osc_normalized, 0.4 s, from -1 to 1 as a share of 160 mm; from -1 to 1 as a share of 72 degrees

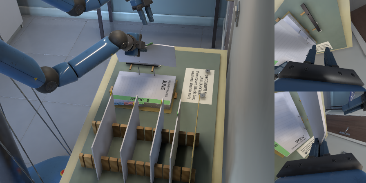R 579 244 255, 40 64 -66, 13 67 73, 8. L 596 482 244, 30 -36 -88, 76 65 0, 30. Base. Camera 651 -1073 1214, -6 73 -68, 100 3 -6

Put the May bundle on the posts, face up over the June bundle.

[-0.027, -0.155, -0.143, 0.006, 0.001, 0.000, 1.00, 0.000, 0.000, 0.000, 0.000, 0.000, 0.000, 0.36, 0.000, 0.000, 0.000]
